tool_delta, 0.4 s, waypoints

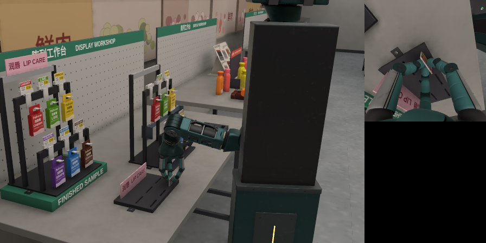R -25 660 1308, -1 100 0, 16 0 -99, 4, tips 0 -10 153, 11 6 154, -7 4 153. Base. Camera 700, 1 32 95, 100 -3 0

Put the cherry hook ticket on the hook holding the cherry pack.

R499500489500500500496t500514494i482490489m513492490 B500500500
